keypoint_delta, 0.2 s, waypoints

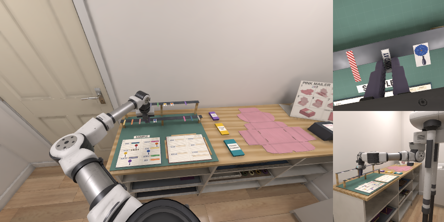R -135 545 567, -1 98 21, 100 -1 9, 12. Base. Camera 1480, 0 63 78, 100 0 0

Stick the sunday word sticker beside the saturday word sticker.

R563494449525499508514499486 B500500500
